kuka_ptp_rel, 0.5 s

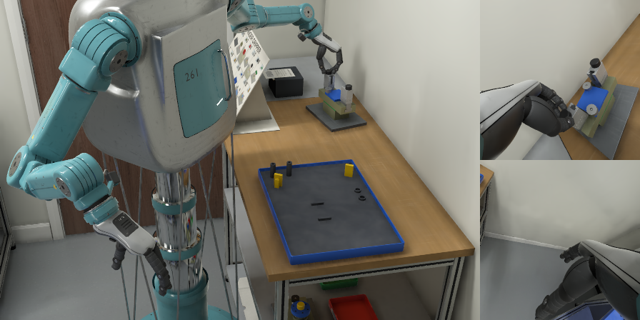R joints -22 29 46 124 53 -83 -15, 287 -482 1093, 0 0 -100, 100 0 0, 96, tips 15 -12 123, 21 106 124, 4 106 125. L joints -33 50 59 49 82 -55 -50, 121 785 1007, 0 -1 -100, -88 -48 1, 16, tips 23 -31 124, 23 -65 125, 5 -60 124. Torso joints 514. Base. Camera 910 -1150 1888, -44 73 -52, 86 51 -1

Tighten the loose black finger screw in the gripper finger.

R: PTP_REL {A1 0.04, A2 -0.03, A3 -0.17, A4 -0.05, A5 -0.15, A6 0.08, A7 0.01}
L: PTP_REL {A1 7.32, A2 -10.76, A3 -0.11, A4 22.68, A5 -54.18, A6 -5.51, A7 73.38}
L: GRIP(21.6)
L: SET_thumb({thumb_x -0.5, thumb_y 3.0, thumb_z 0.4})
L: SET_index({index_x 0.5, index_y -2.2, index_z 0.1})
L: SET_middle({middle_x -0.4, middle_y -2.7, middle_z 0.4})
